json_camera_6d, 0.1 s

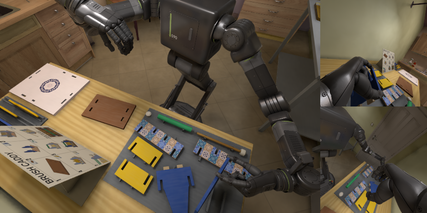R -128 -190 483, 17 62 76, 95 10 -29, 46, tips 15 17 124, 21 77 125, 4 78 126, -12 78 122, -28 80 109. L 214 199 498, -73 -28 62, 67 -43 61, 48, tips 15 -3 124, 14 -87 125, 6 -45 63, -10 -43 56, -22 -42 51. Base. Camera 720, -1 -57 -82
{"right": {"position": [-0.128, -0.190, 0.483], "rotation": [0.257, -0.776, 0.576, 0.952, 0.100, -0.290], "gripper": 0.046, "thumb": [0.015, 0.017, 0.124], "index": [0.021, 0.077, 0.125], "middle": [0.004, 0.078, 0.126], "ring": [-0.012, 0.078, 0.122], "little": [-0.028, 0.080, 0.109]}, "left": {"position": [0.214, 0.199, 0.498], "rotation": [-0.097, -0.862, -0.498, 0.673, -0.425, 0.605], "gripper": 0.048, "thumb": [0.015, -0.003, 0.124], "index": [0.014, -0.087, 0.125], "middle": [0.006, -0.045, 0.063], "ring": [-0.010, -0.043, 0.056], "little": [-0.022, -0.042, 0.051]}, "base": [0.000, 0.000, 0.000]}

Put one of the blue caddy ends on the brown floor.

{"right": {"position": [-0.129, -0.189, 0.482], "rotation": [0.257, -0.776, 0.576, 0.952, 0.101, -0.290], "gripper": 0.046, "thumb": [0.015, 0.017, 0.125], "index": [0.021, 0.077, 0.126], "middle": [0.004, 0.078, 0.126], "ring": [-0.012, 0.078, 0.122], "little": [-0.028, 0.080, 0.109]}, "left": {"position": [0.182, 0.163, 0.522], "rotation": [0.001, -0.919, -0.394, 0.653, -0.298, 0.697], "gripper": 0.033, "thumb": [0.015, -0.028, 0.123], "index": [0.016, -0.063, 0.123], "middle": [0.006, -0.045, 0.063], "ring": [-0.011, -0.042, 0.056], "little": [-0.022, -0.042, 0.051]}, "base": [0.000, 0.000, 0.000]}
